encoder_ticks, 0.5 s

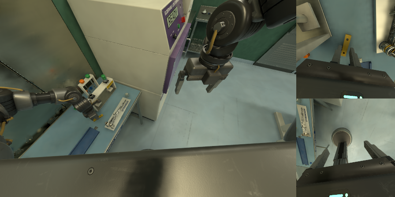R joints 128 32 -89 141 -76 36 -156, 340 -184 1337, 0 0 -100, 0 -100 0, 110. L joints 71 49 -111 98 -56 -21 83, 446 375 913, 6 4 -100, -80 -60 -7, 25. Torso joints 940. Camera 120 -4 1624, 55 -3 -83, -6 -100 0
3503,2409,1037,3650,1181,2460,273,110,2859,2605,782,3163,1416,1812,2992,25,940

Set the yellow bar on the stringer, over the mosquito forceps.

3503,2409,1036,3649,1181,2460,272,110,2834,2592,781,3128,1442,1812,2969,0,940
